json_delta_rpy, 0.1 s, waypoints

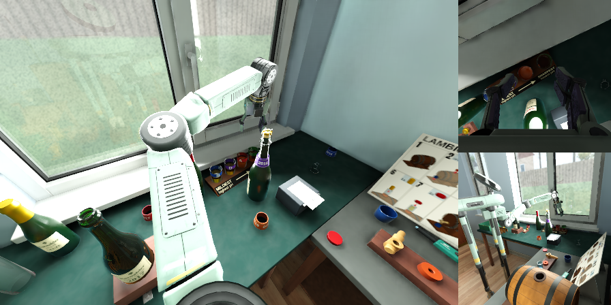R 844 -173 240, 28 1 -96, 1 -100 0, 74. Base. Head -6 38. Camera 242 -9 579, 78 -8 -61, -11 -99 0

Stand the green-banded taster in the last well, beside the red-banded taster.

{"done": true}
